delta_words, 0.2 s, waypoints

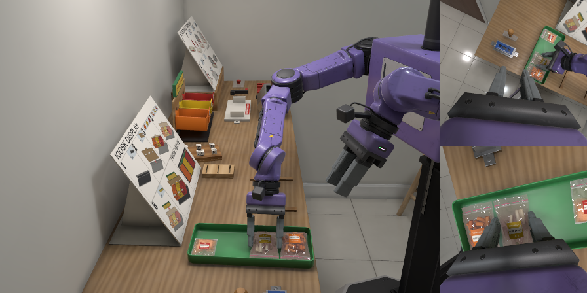R 90 699 896, -5 91 -42, -99 0 13, 60. L 220 452 755, -49 87 -9, -18 0 98, 32. Base. Camera 725, -1 43 90, 100 3 0

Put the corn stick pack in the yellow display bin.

R down 6 tipaway 0 L right 0 B500500500
